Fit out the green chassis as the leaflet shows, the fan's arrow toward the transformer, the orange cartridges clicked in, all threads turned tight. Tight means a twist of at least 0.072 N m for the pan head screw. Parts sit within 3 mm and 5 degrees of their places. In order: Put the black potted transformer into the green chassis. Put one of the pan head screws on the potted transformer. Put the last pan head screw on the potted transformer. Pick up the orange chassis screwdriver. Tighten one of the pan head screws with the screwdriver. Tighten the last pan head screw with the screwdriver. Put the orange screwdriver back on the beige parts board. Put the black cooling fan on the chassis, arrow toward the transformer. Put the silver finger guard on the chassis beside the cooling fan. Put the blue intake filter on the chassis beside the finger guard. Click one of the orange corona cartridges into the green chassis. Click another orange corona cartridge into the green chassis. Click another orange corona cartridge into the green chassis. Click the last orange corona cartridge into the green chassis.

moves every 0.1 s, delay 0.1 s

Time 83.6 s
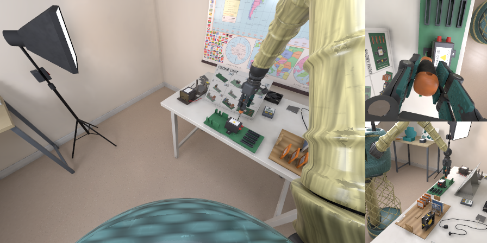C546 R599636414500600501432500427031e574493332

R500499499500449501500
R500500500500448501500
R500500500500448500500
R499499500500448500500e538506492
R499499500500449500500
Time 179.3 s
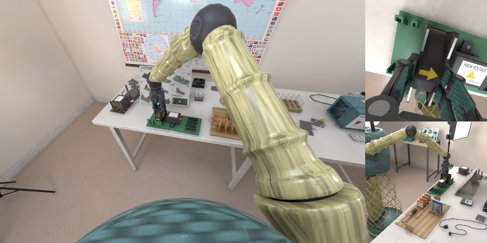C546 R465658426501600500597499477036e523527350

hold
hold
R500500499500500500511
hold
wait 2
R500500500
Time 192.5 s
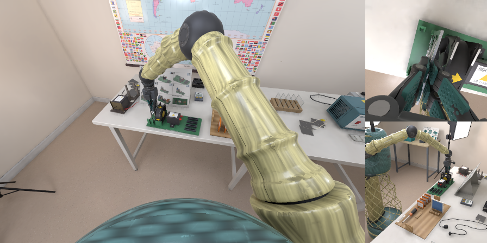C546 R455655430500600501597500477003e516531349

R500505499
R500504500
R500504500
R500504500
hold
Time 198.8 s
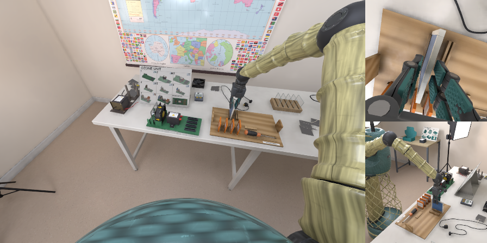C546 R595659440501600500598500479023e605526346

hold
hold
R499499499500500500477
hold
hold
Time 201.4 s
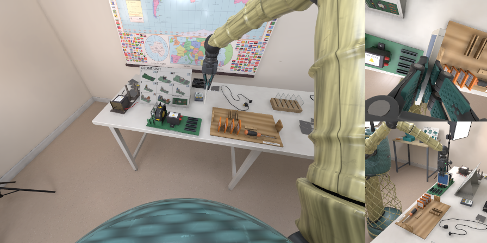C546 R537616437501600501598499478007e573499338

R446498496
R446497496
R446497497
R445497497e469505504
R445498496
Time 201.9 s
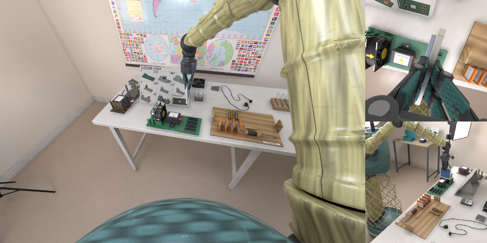C546 R507615435501600501598499478007e554500340

R447498497500501501500
R447498497
R445498496
R445498496
R446500497e467514502
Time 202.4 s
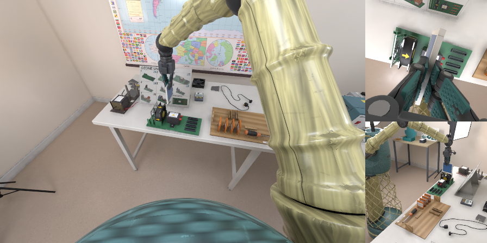C546 R477614433500600500597500477007e534505340

R448505497e468517503
R449513497e467521504
R454525497
R462534498
R474540499
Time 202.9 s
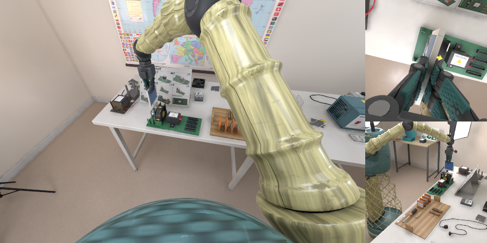C546 R452624432501600500597499477007e517518343

R486541499e492526511
R495534500e504522513
R499526500e505516510
R501518500e502510506
R500512499e500507503
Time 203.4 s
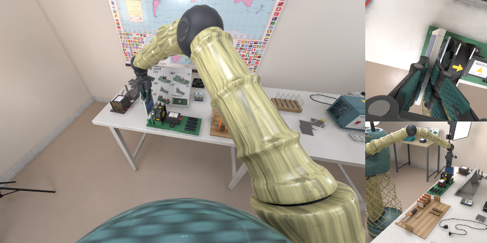C546 R447641432500600500597500477007e515529348

R500506500
R501503500
R501501500
hold
hold
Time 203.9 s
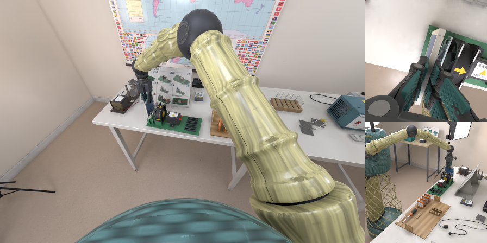C546 R447643432500600501597500477007e515530348

hold
R500500499
R500502499
R500504499501501500500
R500505499
R500504499
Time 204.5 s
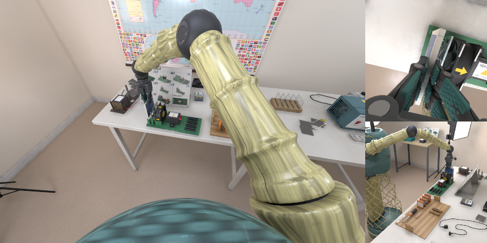C546 R447644431500600501597500477007e514530348

R501504499
R501505499
R500506500
R499505500
R500499500
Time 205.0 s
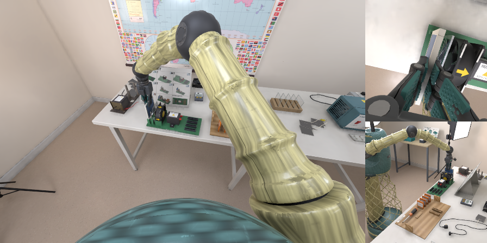C546 R447646432500600502597500476007e514530349

R500499500
hold
hold
hold
hold
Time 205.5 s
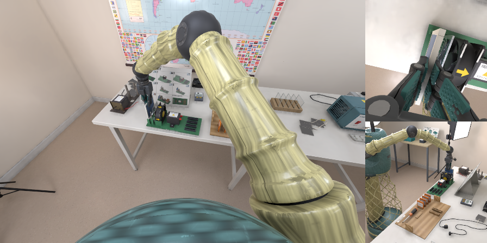C546 R448646431500600501597500477007e514530349

R500497500
R500495500500500501500
R499494500
R500495500
R500497500
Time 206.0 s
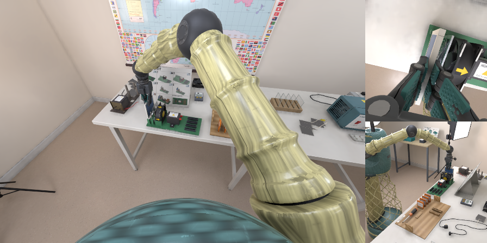C546 R447644431499600501597501477007e515529348

R500498500
hold
hold
hold
hold
R500501500500499500500
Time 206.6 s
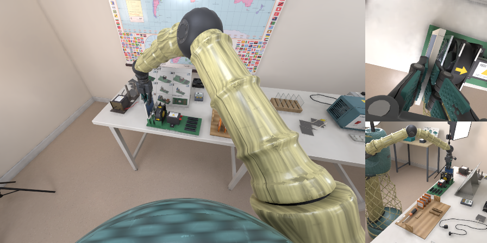C546 R447643431499600501597501476007e515529348

R500503500
R501504501
R501505501
R500505500
R499505499
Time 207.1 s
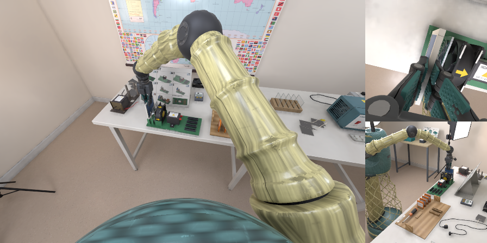C546 R448646432499600501597501477007e515530349

R500505500
R500499500
hold
hold
hold
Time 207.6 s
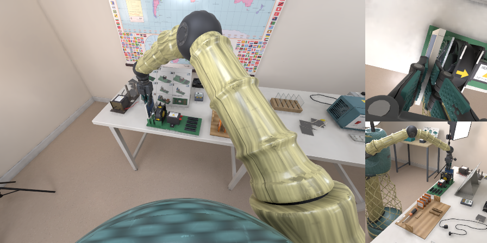C546 R448646432499600501597501477007e515530348

hold
hold
R500498499
R500495498
R500494498
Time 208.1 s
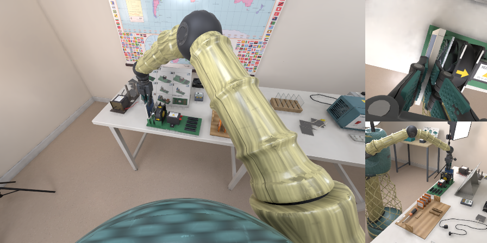C546 R448645431499600501597501477007e515529348

R500495499
R500497500
R500498500
hold
hold
hold
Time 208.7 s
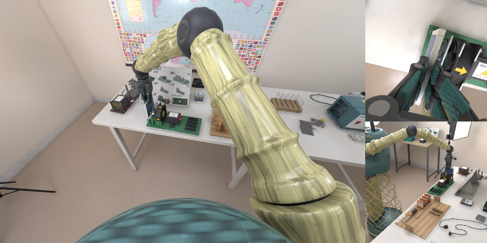C546 R448643431499600501597501477007e515529348

hold
R500501500
R499502499
R499503499500500499500
R499504499
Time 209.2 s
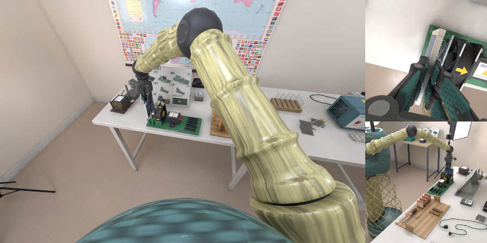C546 R447644431500600501597501477007e514529348

R500505500
R500505500
R500505500
R500505499
R500505499
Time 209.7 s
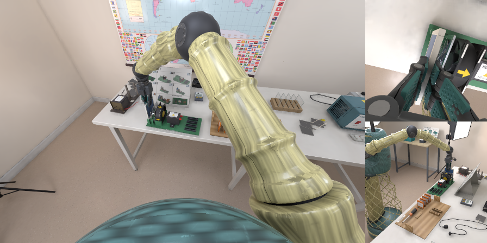C546 R447647431500600501597500477007e514531348

R500505500
R500505500
R500505500
R500504500
R500504500
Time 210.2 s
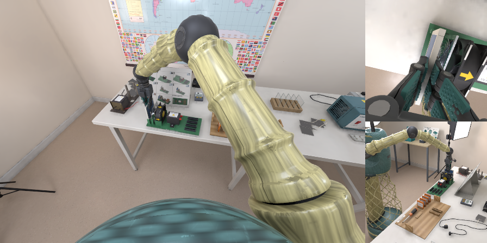C546 R447650431500600501597500477007e513533349

R500505499
R500505499
R500505500
R500504500
R500505500
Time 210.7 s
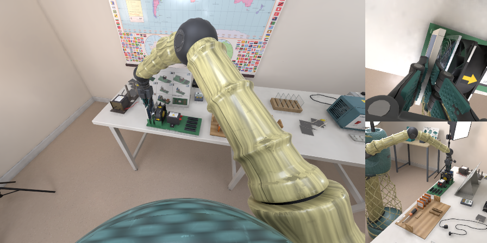C546 R447653431500600501597500477007e513534350

R500505499
R500505499
R500505500
R500505500
R500504500
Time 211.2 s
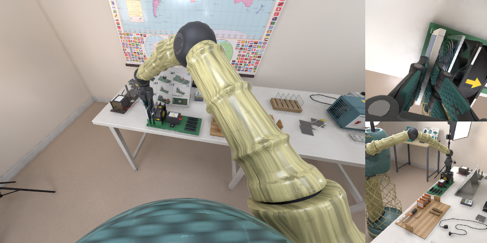C546 R447656431500600501597500477007e512536350

R500504500
R500504500
hold
R500502499
hold
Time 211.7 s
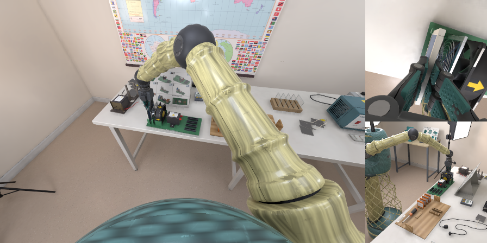C546 R447657431500600501597500477007e512537351

hold
R500500500
hold
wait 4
R499500499500500500510
hold
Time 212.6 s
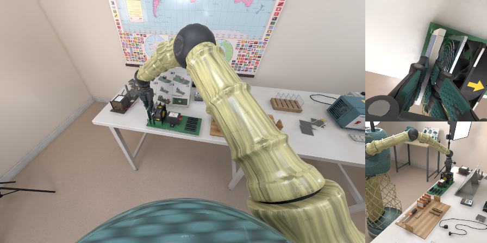C546 R447657431500600501597500477009e512537350

R500500500
hold
hold
hold
R500496499
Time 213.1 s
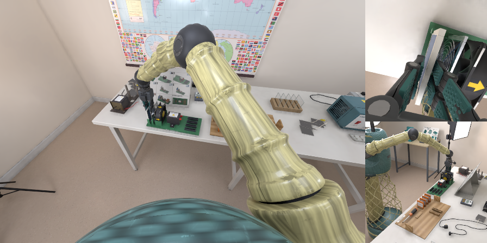C546 R447657431500600501597500477017e512537350

R500490499
R500480500
R501467500
R510462497
R525463495
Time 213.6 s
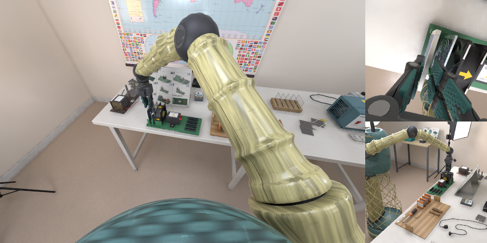C546 R449644431500600501597500477017e515528347

R539475492
R548490491e535471496
R552500491e537477498
R553503491e536480498
R553502490e535481497
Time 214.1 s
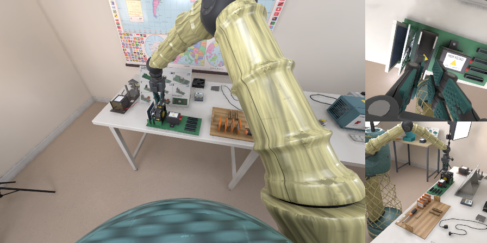C546 R474639426499600501597501477017e532512345

R552501489e534483496
R552502489e534485495
R552503490e534487495
R552503490499500499503e534488495
R552502490e534489494
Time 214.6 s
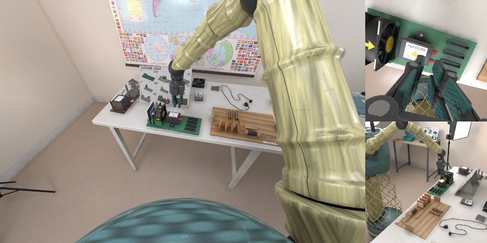C546 R503640420500600501597501477019e552504342

R551502490e534490494
R552503489
R552502490
R552502490
R551502490
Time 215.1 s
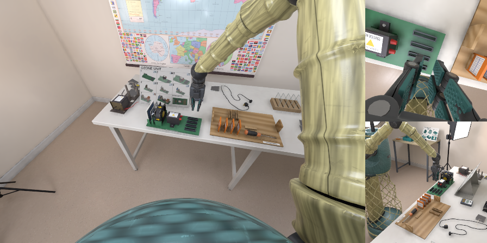C546 R531642415500600501597500478020e570499338

R551502490e536496491
R552503490
R552503490
R552502490
R551502489e535499488
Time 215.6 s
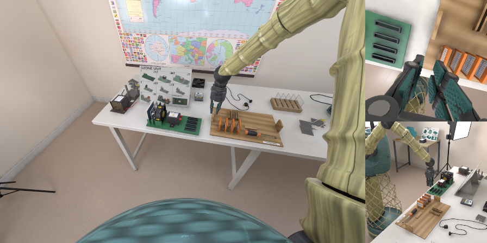C546 R560643409500600501597500478020e590497332

R551502490e536501487
R552502490500499500500
R552503490
R551503490
R544510492e527507492
